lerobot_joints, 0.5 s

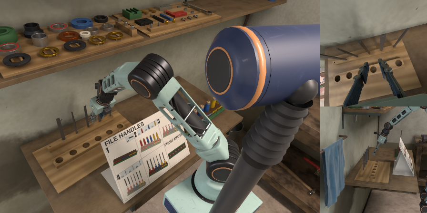R joints -45 40 -34 101 42 23 -22, 622 177 162, 42 5 -90, 13 -99 0, 36. Torso joints 418. Base. Camera -155 450 942, 57 -50 -65, -59 -80 9
{"j1.pos": -44.6, "j2.pos": 40.3, "j3.pos": -34.3, "j4.pos": 101.4, "j5.pos": 41.5, "j6.pos": 23.1, "j7.pos": -21.5, "grip.pos": 26, "t1.pos": 418.1, "forward.pos": 0.0, "left.pos": 0.0, "turn_left.pos": 0.0}

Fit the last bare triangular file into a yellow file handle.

{"j1.pos": -43.8, "j2.pos": 45.7, "j3.pos": -33.9, "j4.pos": 94.7, "j5.pos": 42.6, "j6.pos": 24.7, "j7.pos": -19.8, "grip.pos": 26, "t1.pos": 417.4, "forward.pos": 0.1, "left.pos": 0.2, "turn_left.pos": 0.0}
